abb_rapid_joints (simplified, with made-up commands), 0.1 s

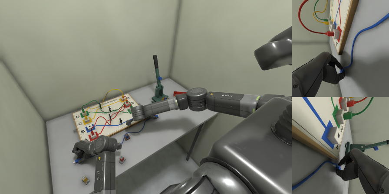R joints 72 -7 -96 54 32 -110 70, 521 -61 15, -27 -63 -73, 92 -39 0, 1, tips 15 36 124, 16 59 125, 7 44 66, -10 41 58, -22 41 52. L joints 17 35 -18 105 -12 -81 9, 486 422 14, -3 68 -73, -100 -4 0, 1, tips 15 -35 124, 16 -58 125, 6 -44 67, -10 -40 59, -21 -39 54. Torso joints 258. Base. Camera 41 331 674, 65 -43 -63, -54 -84 1
T_ROB_R: MoveAbsJ [72.0,-6.9,-95.7,54.3,31.6,-110.4,70.3], v10, fine, tool0;
T_ROB_R: g_MoveTo 0.8;
T_ROB_R: Set_thumb [14.7,35.9,124.1];
T_ROB_R: Set_index [15.7,59.2,125.3];
T_ROB_R: Set_middle [6.6,44.3,65.8];
T_ROB_R: Set_ring [-9.9,40.9,58.0];
T_ROB_R: Set_little [-21.7,40.6,52.4];
T_ROB_L: MoveAbsJ [16.8,34.5,-18.5,104.5,-12.4,-81.3,8.9], v10, fine, tool0;
T_ROB_L: g_MoveTo 0.9;
T_ROB_L: Set_thumb [15.1,-35.1,124.0];
T_ROB_L: Set_index [16.1,-58.2,125.0];
T_ROB_L: Set_middle [6.4,-43.8,67.5];
T_ROB_L: Set_ring [-9.6,-40.0,59.4];
T_ROB_L: Set_little [-21.0,-39.3,54.1];
Set_torso [257.5];
Set_base [0.0,0.0,0.0];

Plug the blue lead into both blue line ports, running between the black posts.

T_ROB_R: MoveAbsJ [73.5,-5.9,-94.6,56.9,32.1,-112.6,69.8], v150, fine, tool0;
T_ROB_R: g_MoveTo 0.0;
T_ROB_R: Set_thumb [16.1,47.0,120.8];
T_ROB_R: Set_index [16.9,48.9,122.1];
T_ROB_R: Set_middle [6.6,44.3,63.8];
T_ROB_R: Set_ring [-10.0,41.1,57.4];
T_ROB_R: Set_little [-21.5,41.2,51.1];
T_ROB_L: MoveAbsJ [17.9,35.0,-17.8,106.5,-11.1,-83.7,7.4], v80, fine, tool0;
T_ROB_L: g_MoveTo 0.0;
T_ROB_L: Set_thumb [16.1,-46.5,120.0];
T_ROB_L: Set_index [17.7,-48.2,121.7];
T_ROB_L: Set_middle [6.4,-43.8,65.2];
T_ROB_L: Set_ring [-9.7,-41.0,57.1];
T_ROB_L: Set_little [-21.0,-40.3,52.7];
